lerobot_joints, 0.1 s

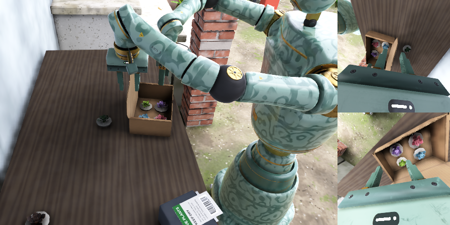R joints 114 18 -106 85 -105 94 -130, 540 -63 151, 3 2 -100, 24 97 3, 66. L joints 106 15 -70 44 134 -133 -8, 645 163 254, -1 -13 -99, 100 4 -1, 35. Torso joints 275. Base. Camera 547 836 721, -3 -77 -64, -100 -2 8
{"right_j1.pos": 114.4, "right_j2.pos": 18.0, "right_j3.pos": -105.8, "right_j4.pos": 85.0, "right_j5.pos": -104.7, "right_j6.pos": 93.6, "right_j7.pos": -129.7, "right_grip.pos": 60, "left_j1.pos": 105.9, "left_j2.pos": 14.9, "left_j3.pos": -70.3, "left_j4.pos": 43.8, "left_j5.pos": 134.5, "left_j6.pos": -133.0, "left_j7.pos": -8.4, "left_grip.pos": 32, "t1.pos": 274.8, "forward.pos": 0.0, "left.pos": 0.0, "turn_left.pos": 0.0}

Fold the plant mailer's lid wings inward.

{"right_j1.pos": 115.3, "right_j2.pos": 19.8, "right_j3.pos": -105.0, "right_j4.pos": 84.3, "right_j5.pos": -103.7, "right_j6.pos": 95.5, "right_j7.pos": -123.6, "right_grip.pos": 57, "left_j1.pos": 106.0, "left_j2.pos": 14.9, "left_j3.pos": -70.3, "left_j4.pos": 43.8, "left_j5.pos": 134.5, "left_j6.pos": -133.0, "left_j7.pos": -8.4, "left_grip.pos": 32, "t1.pos": 274.8, "forward.pos": -0.1, "left.pos": 0.1, "turn_left.pos": 0.0}
